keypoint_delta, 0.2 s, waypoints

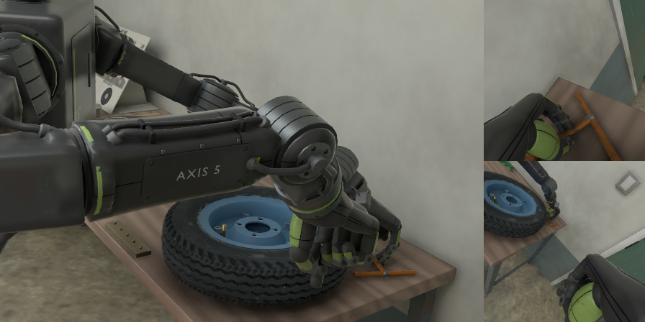R 114 363 608, 0 100 -1, 65 0 76, 0, tips 21 44 81, 18 48 125, 6 44 75, -10 40 66, -22 39 60. L 318 592 1092, 0 100 1, -99 0 -17, 7, tips 15 -34 124, 23 -56 125, 6 -57 125, -9 -40 63, -21 -39 57. Base. Camera 607, 2 34 94, 100 -7 0

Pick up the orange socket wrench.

R500500499499500502500500501t501500500i499500500m500500500r500500500l500500500 L505479499507500502493500499t502484495i498508497m500506497r499499495l500499496 B500500500
